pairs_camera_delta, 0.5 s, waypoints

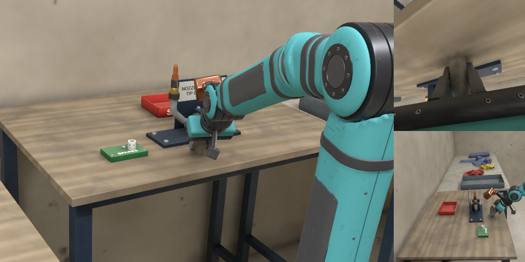R 7 35 1428, -25 45 86, -95 4 -30, 28. Camera 1392, 7 -93 -35

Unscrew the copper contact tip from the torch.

position x=+0 y=-7 z=-3 grip=+24
